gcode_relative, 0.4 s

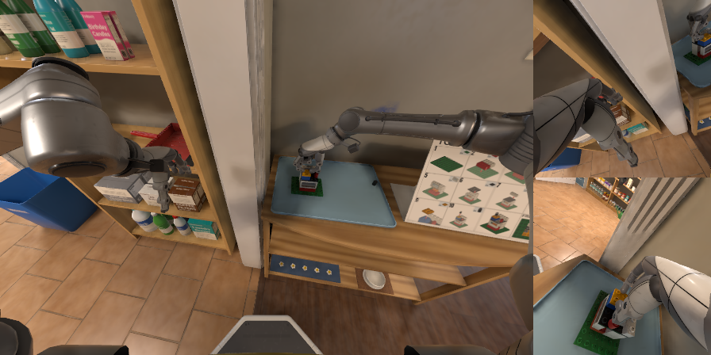R 621 -150 104, -5 2 -100, 17 99 1, 8, tips 17 34 122, 19 66 123, 7 49 68, -11 47 61. L 432 225 230, 0 0 -100, -100 0 0, 104, tips 9 10 133, 25 -112 135, 6 -113 135, -11 -113 131. Base. Camera 136 0 563, 70 0 -71, 0 -100 0

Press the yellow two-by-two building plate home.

T1 G91 G1 X0.1 Y0.2 Z9.7 A0.0 B0.0 C0.0 S12.5
T1 M100 (thumb) -1.1 -1.5 -0.1
T1 M100 (index) -1.0 3.0 -0.1
T1 M100 (middle) 0.0 -0.9 5.6
T1 M100 (ring) 0.0 -1.9 5.6
